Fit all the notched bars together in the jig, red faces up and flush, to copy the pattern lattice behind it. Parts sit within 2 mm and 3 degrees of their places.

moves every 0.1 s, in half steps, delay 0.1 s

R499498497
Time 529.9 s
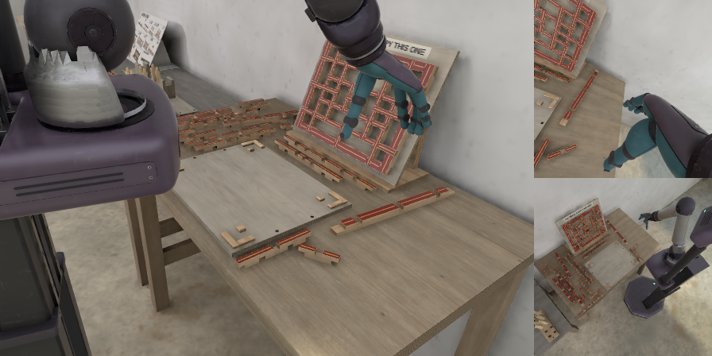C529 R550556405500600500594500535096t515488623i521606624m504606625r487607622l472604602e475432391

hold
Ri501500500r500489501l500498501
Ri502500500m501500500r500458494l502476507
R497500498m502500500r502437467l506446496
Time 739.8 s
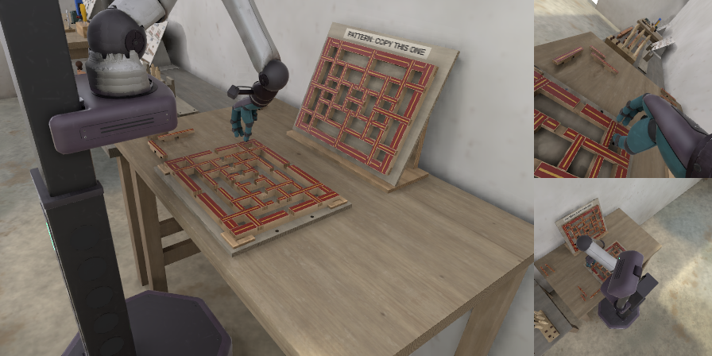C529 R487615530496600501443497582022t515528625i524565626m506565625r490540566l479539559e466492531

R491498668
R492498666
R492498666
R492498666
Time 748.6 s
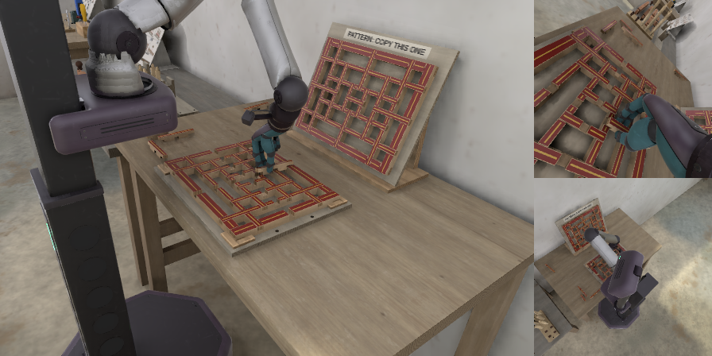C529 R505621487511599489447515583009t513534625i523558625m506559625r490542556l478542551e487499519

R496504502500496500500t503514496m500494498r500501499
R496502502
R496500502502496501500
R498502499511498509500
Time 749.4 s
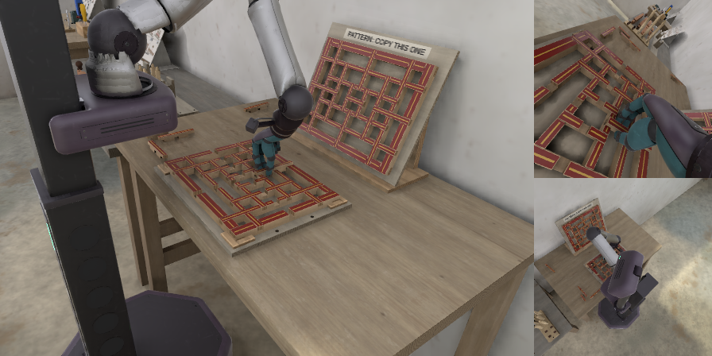C529 R505623488504600500445502584009t515534625i523558625m506558625r490543556l478542551e494504513

R500510496
R499506497
Rt502511497i499494499m500496499
Rt501504499i500498499m500499499
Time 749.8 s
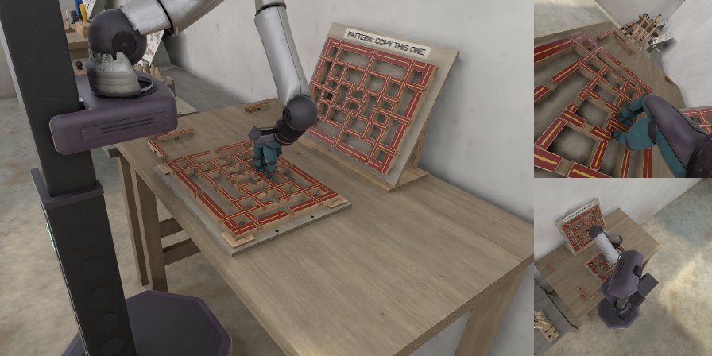C529 R505625488501600504446497584009t514534625i523558626m506559625r490543556l478542551e495506511

Rt500499500i500501500m500501500
Rt500497500i500503500m500503500
Rt500495500i500505500m500505500
hold
Rm500501500r500499502l500499501
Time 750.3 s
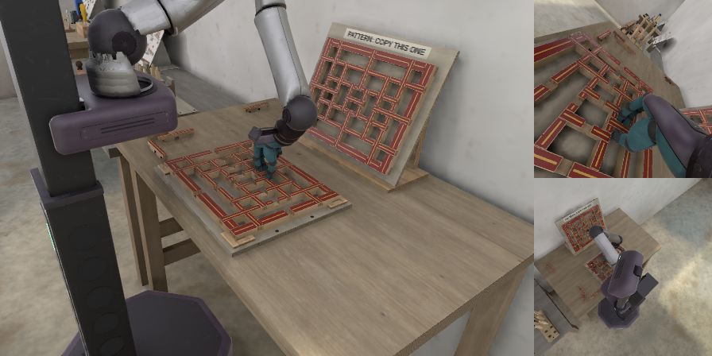C529 R505625488501600504446497584018t514530625i524562626m506564625r490543556l478542551e496506511

Rt501500500r500498506l500499503
Rr500499505
Rr500499503l501499505
Rr500500502
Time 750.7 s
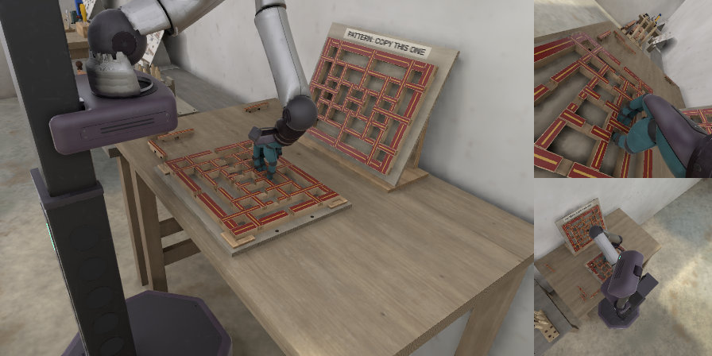C529 R505625488501600504446497584019t515529625i524564626m506564625r490541561l478541554e496506511

Rr500500502l500500503
Rr500500502l500500502
Rr500500502
Rr500500502
R498486499t500499500i500501500m500502501l501500501
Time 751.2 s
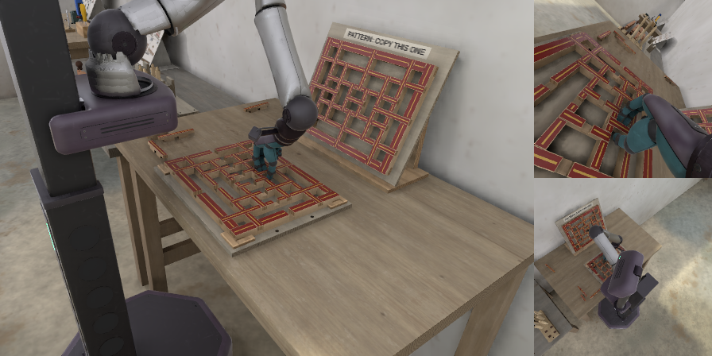C529 R505625488501600504446497584019t515529625i524564626m506564625r490541564l478540558e495506511

R499460502m500502501r500499501
R497444529m500501500r500499501l500499501
R496446571503498499500
R493462616503496499500
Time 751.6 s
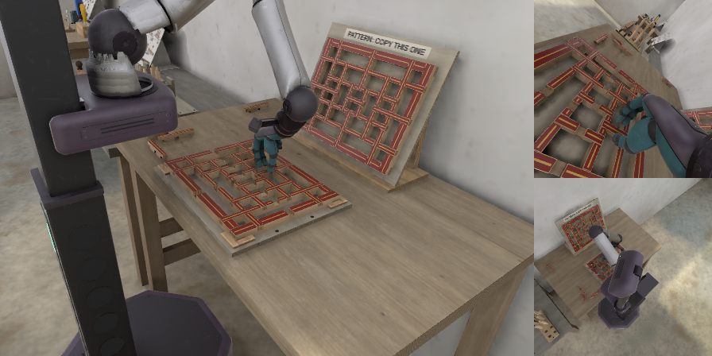C529 R505618492501600504446497584021t515528625i524565626m506565625r490540566l478539560e491499514

R493480644504494498500
R491490656502494497500e426478564
R492496659503494495500e431488560
R492498659505494496500e437494554
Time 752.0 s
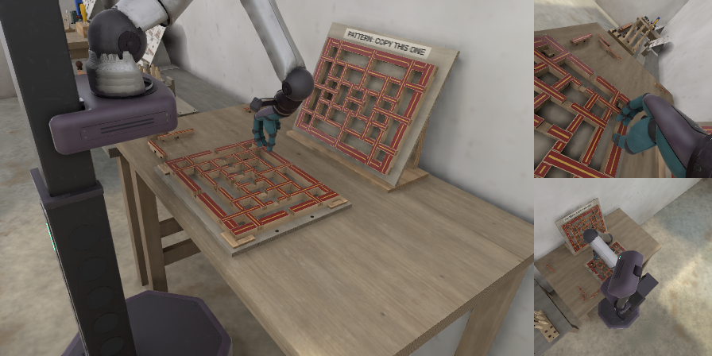C529 R504615517503600505443497582021t515528625i524565626m506565625r490540566l478539560e479494524

R492498659505494496500
R493498660505494496500
R493498660505494496500
R492498659505494496500
